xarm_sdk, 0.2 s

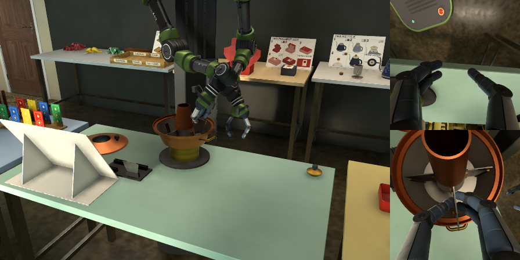R 467 49 207, -35 -30 -89, -77 63 9, 0, tips 0 -8 145, 12 8 146, -12 8 146. L 281 230 62, 21 -8 -97, 34 94 0, 48, tips 0 33 146, 12 -32 146, -12 -32 147. Base. Camera 1799 144 736, -92 -7 -40, -8 100 -1
right.set_servo_cartesian([467.4, 49.5, 207.4, 174.4, -27.1, -126.9])
right.set_gripper_position(0)
right.move_thumb(0.0, -7.7, 145.0)
right.move_index(11.5, 7.6, 146.2)
right.move_middle(-11.5, 7.6, 146.2)
left.set_servo_cartesian([281.1, 230.1, 62.2, 179.9, 13.0, 159.9])
left.set_gripper_position(324)
left.move_thumb(0.0, 33.2, 146.0)
left.move_index(11.5, -31.8, 146.2)
left.move_middle(-11.5, -32.2, 146.9)
base.move(0.0, 0.0, 0.0)

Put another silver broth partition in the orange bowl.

right.set_servo_cartesian([467.5, 48.9, 204.3, 174.2, -26.9, -126.9])
right.move_thumb(0.0, 1.1, 140.5)
right.move_index(11.5, 0.6, 143.2)
right.move_middle(-11.5, 0.6, 143.2)
left.set_servo_cartesian([281.2, 230.0, 62.2, 179.9, 13.0, 159.9])
left.set_gripper_position(323)
left.move_thumb(0.0, 33.1, 146.0)
left.move_index(11.5, -31.9, 146.1)
left.move_middle(-11.5, -32.2, 146.6)
